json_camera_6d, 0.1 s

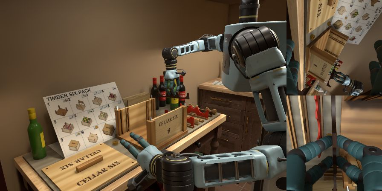R 168 -16 1194, 10 97 23, -68 24 -70, 0, tips 19 -7 130, 19 8 131, -19 8 131, -19 -7 131. L -13 190 659, -40 9 91, -51 -85 -14, 112, tips 19 66 131, 19 -66 131, -19 -66 131, -19 66 131. Base. Camera 533, -3 -96 -27
{"right": {"position": [0.168, -0.016, 1.194], "rotation": [0.729, 0.087, -0.679, -0.677, 0.238, -0.696], "gripper": 0.000, "thumb": [0.019, -0.007, 0.130], "index": [0.019, 0.008, 0.131], "middle": [-0.019, 0.008, 0.131], "ring": [-0.019, -0.007, 0.131]}, "left": {"position": [-0.013, 0.190, 0.659], "rotation": [-0.764, 0.520, -0.381, -0.508, -0.850, -0.142], "gripper": 0.112, "thumb": [0.019, 0.066, 0.131], "index": [0.019, -0.066, 0.131], "middle": [-0.019, -0.066, 0.131], "ring": [-0.019, 0.066, 0.131]}, "base": [0.000, 0.000, 0.000]}

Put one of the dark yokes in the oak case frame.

{"right": {"position": [0.104, -0.022, 1.130], "rotation": [0.730, 0.103, -0.675, -0.678, 0.230, -0.698], "gripper": 0.000, "thumb": [0.019, 0.016, 0.115], "index": [0.019, -0.028, 0.103], "middle": [-0.019, -0.028, 0.103], "ring": [-0.019, 0.028, 0.103]}, "left": {"position": [-0.013, 0.191, 0.659], "rotation": [-0.765, 0.520, -0.381, -0.507, -0.850, -0.142], "gripper": 0.112, "thumb": [0.019, 0.066, 0.131], "index": [0.019, -0.066, 0.131], "middle": [-0.019, -0.066, 0.131], "ring": [-0.019, 0.066, 0.131]}, "base": [0.000, 0.000, 0.000]}
